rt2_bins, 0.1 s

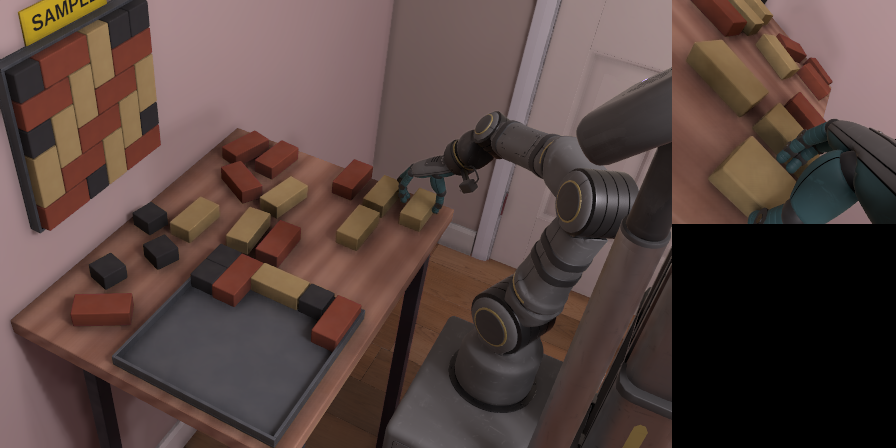R 303 -205 32, 1 0 -100, 100 -1 1, 50, tips 13 8 105, 18 71 106, 3 71 105. Base. Camera -24 886 940, 31 -69 -66, -88 -47 7

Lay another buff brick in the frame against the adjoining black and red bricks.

0 128 128 128 128 128 128 102 128 129 128 128 128 128 128 126 128 128 128 128
